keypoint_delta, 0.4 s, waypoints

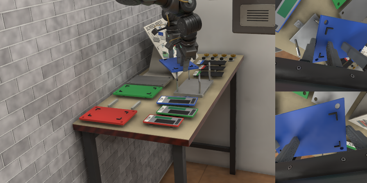R 136 432 1573, 1 100 -6, -21 6 98, 110. L 161 433 1443, -8 91 40, -19 -41 89, 26. Base. Camera 569, -3 35 94, 100 9 0

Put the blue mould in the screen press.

R544501487460497493532502498 L490500491541499501518497508 B500500500
